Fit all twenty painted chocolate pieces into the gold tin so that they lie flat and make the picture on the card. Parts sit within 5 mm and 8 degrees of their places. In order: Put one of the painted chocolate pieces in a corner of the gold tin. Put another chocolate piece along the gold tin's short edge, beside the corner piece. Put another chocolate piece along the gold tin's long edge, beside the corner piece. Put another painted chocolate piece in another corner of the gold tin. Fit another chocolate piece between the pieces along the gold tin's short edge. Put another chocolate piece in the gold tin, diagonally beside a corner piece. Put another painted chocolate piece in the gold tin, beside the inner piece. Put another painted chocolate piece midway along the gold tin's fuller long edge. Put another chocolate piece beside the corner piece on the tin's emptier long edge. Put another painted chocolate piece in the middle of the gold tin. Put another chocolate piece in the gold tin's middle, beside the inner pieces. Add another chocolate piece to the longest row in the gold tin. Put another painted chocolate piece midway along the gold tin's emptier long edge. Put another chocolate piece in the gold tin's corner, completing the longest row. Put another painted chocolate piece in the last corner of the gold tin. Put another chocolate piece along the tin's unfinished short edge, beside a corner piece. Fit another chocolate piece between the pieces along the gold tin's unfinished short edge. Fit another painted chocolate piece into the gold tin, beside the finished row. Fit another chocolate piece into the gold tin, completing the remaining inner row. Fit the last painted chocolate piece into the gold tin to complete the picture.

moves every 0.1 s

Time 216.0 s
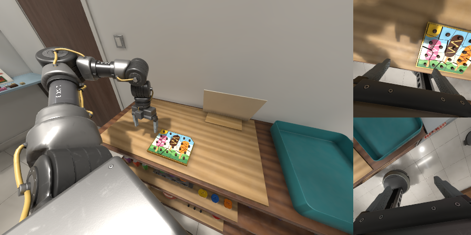C539 R644567225500600500576500435110e620491167 L463614357495599488592500460110e410533349 E541539

hold
hold
hold
hold
hold
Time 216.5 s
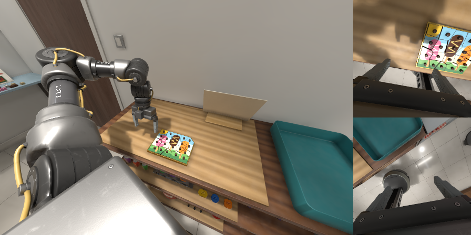C539 R644567225500600500576500435110e620491167 L463614357495599488592500460110e410533349 E541539

done
